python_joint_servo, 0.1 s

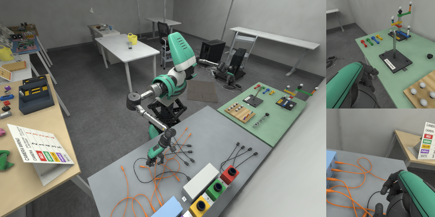R joints 48 102 -46 98 58 -93 135, 372 -678 953, 26 -20 -94, -61 -80 0, 9, tips 17 29 107, 18 64 108, 6 43 74, -10 40 66, -21 39 59. L joints 111 111 -94 130 54 -68 98, 441 469 993, 45 -21 -87, -44 -90 -1, 72, tips 15 12 123, 15 -106 124, 6 -43 75, -10 -40 66, -21 -39 60. Torso joints 213. Base. Camera 615 -952 1748, -44 59 -68, 79 61 2
right.servo_j([0.844, 1.774, -0.806, 1.704, 1.011, -1.615, 2.354])
right.gripper.move(0.009)
right.move_thumb(0.017, 0.029, 0.107)
right.move_index(0.018, 0.064, 0.108)
right.move_middle(0.006, 0.043, 0.074)
right.move_ring(-0.010, 0.040, 0.066)
right.move_little(-0.021, 0.039, 0.059)
left.servo_j([1.930, 1.939, -1.644, 2.275, 0.947, -1.194, 1.715])
left.gripper.move(0.072)
left.move_thumb(0.015, 0.012, 0.123)
left.move_index(0.015, -0.106, 0.124)
left.move_middle(0.006, -0.043, 0.075)
left.move_ring(-0.010, -0.040, 0.066)
left.move_little(-0.021, -0.039, 0.060)
torso.move(0.213)
base.move(0.000, 0.000, 0.000)

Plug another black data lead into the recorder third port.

right.move_thumb(0.016, 0.029, 0.107)
right.move_middle(0.006, 0.044, 0.073)
right.move_little(-0.021, 0.039, 0.060)
left.servo_j([1.930, 1.939, -1.645, 2.275, 0.946, -1.193, 1.715])
left.gripper.move(0.071)
left.move_index(0.015, -0.105, 0.123)
